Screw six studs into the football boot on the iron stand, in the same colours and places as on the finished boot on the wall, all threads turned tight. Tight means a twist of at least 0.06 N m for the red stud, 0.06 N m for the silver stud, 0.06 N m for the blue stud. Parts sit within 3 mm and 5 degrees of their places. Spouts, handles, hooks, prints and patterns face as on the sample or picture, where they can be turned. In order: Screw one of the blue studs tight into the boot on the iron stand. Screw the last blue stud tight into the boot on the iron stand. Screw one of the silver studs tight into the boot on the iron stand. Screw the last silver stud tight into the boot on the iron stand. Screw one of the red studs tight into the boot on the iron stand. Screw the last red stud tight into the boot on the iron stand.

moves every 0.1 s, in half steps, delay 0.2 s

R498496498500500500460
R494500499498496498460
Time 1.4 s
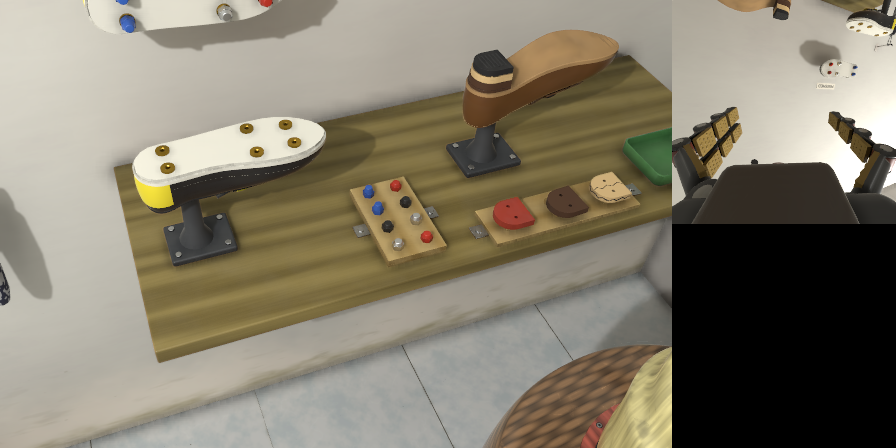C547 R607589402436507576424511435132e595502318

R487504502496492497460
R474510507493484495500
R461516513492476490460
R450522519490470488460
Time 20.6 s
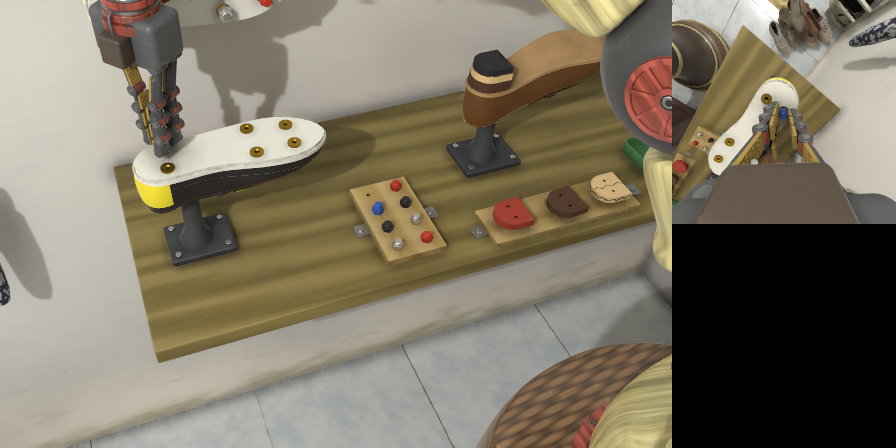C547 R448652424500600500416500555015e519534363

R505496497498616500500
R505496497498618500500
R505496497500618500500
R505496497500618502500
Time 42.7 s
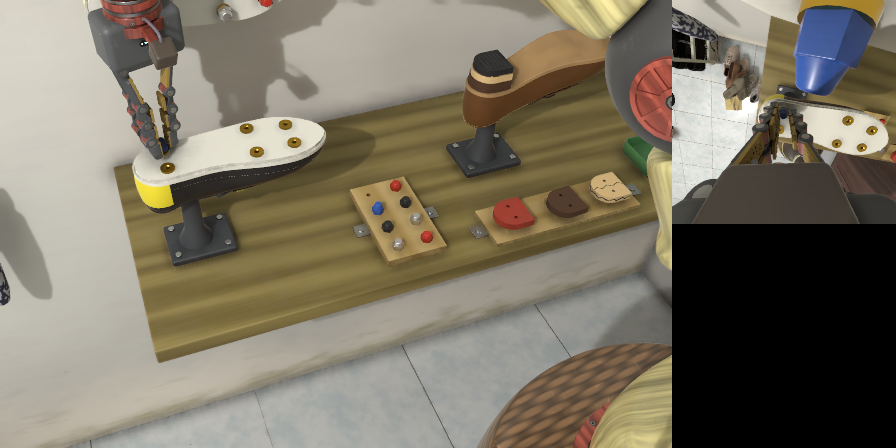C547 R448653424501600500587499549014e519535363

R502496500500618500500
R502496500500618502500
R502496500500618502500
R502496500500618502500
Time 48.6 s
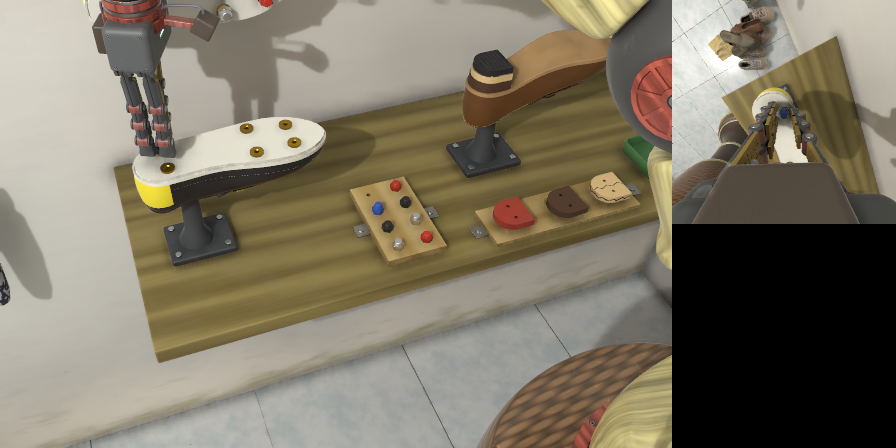C547 R448653424500600500496500600022e519535363

R502496500500384500500
R504496499502398500500
R504496499502420500500
R503496496500454500500
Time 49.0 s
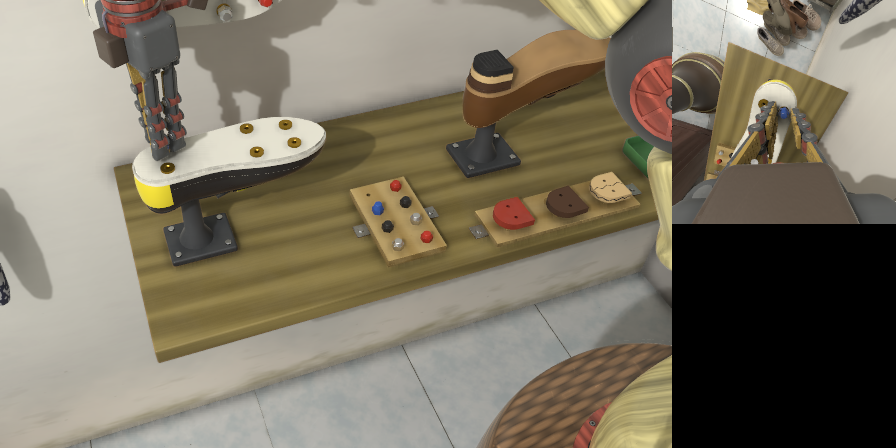C547 R448653425500600500424500565022e519535363

R502496498
hold
hold
R502496498500500500488
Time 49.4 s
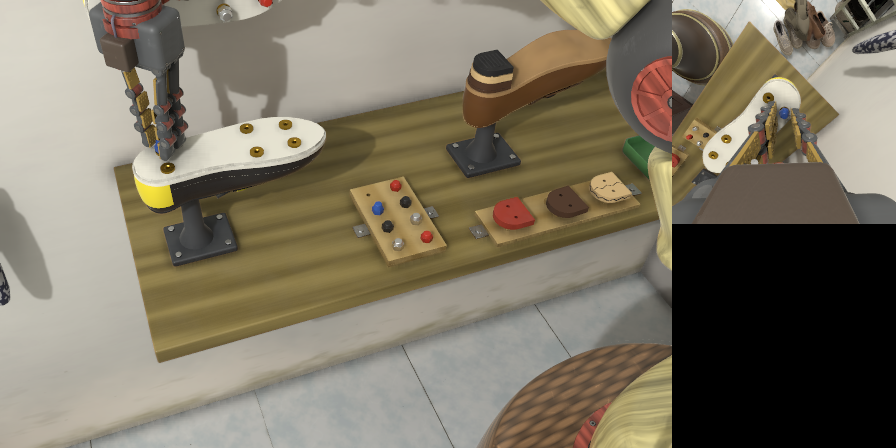C547 R448653424500600500409500541022e519535363

hold
hold
hold
hold
hold
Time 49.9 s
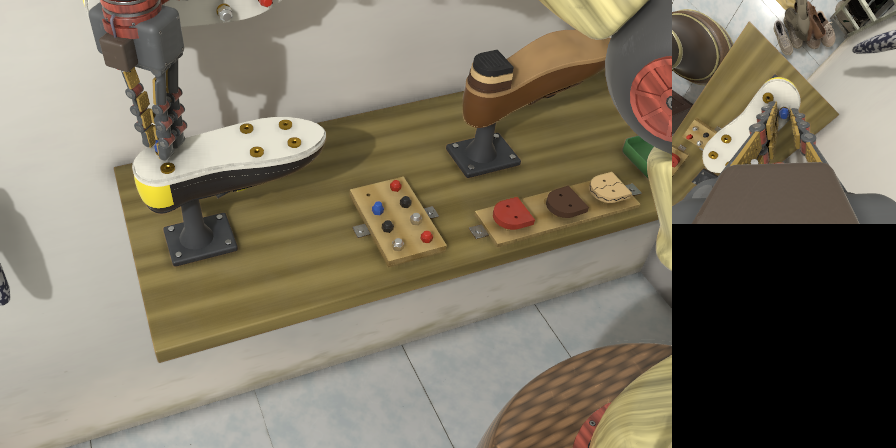C547 R448653424500600500409500541016e519535363

hold
R504496499500500500495
R504496499500510500500
R504496499500546500500
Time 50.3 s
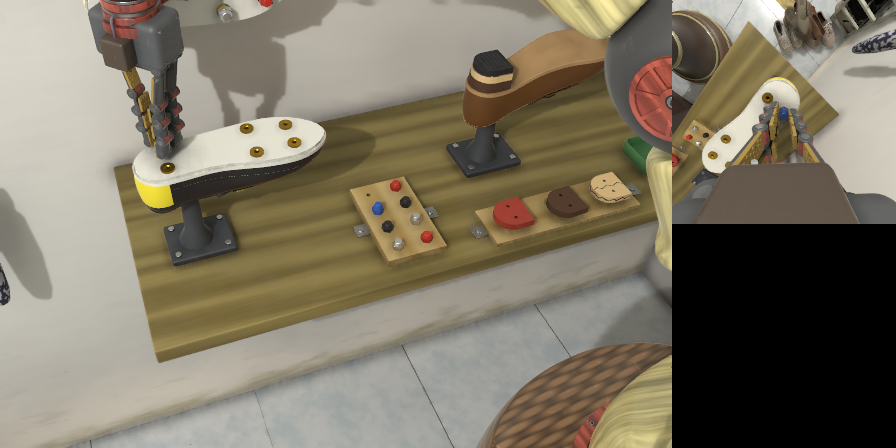C547 R448653424500600500409500541014e519535363

R504496499500584500500
R504496499500608500500
R504496499500614500500
R504496499500618500500
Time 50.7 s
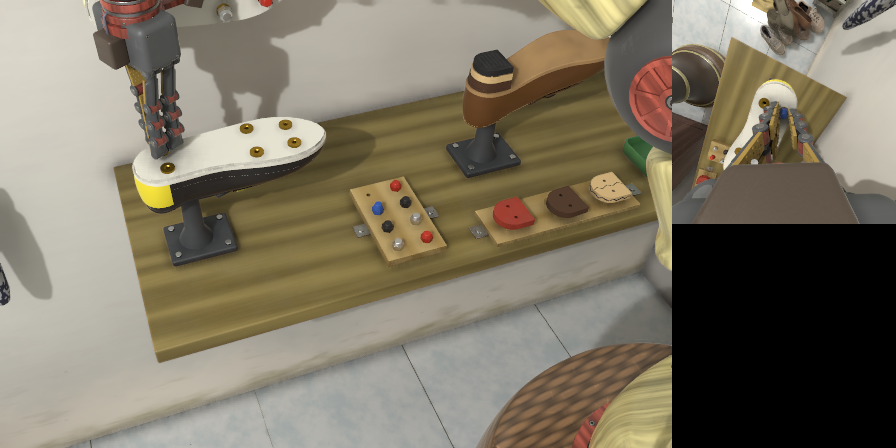C547 R448653424500600500440500580014e519535363

R504496499500618500500
R504496499500618500500
R504496499500618500500
R504496499500618500500
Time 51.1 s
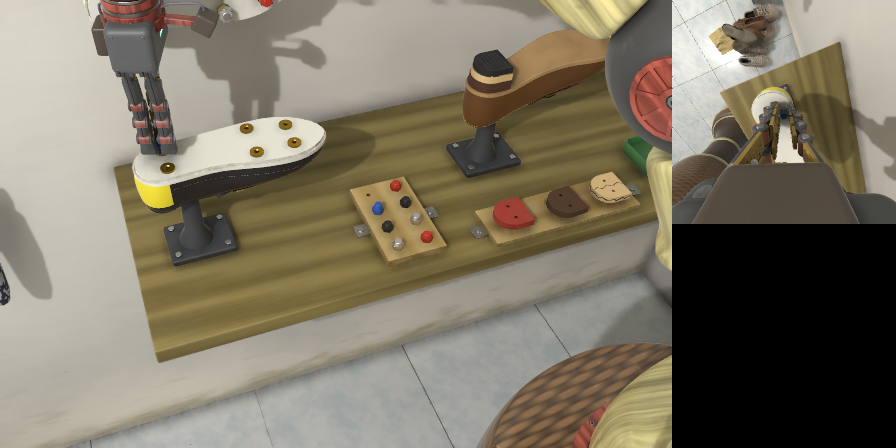C547 R448653424500600500508500600014e519535363

R504496499500618502500
R502496498500618502500
R502496498498612500500
R502496498500490500500
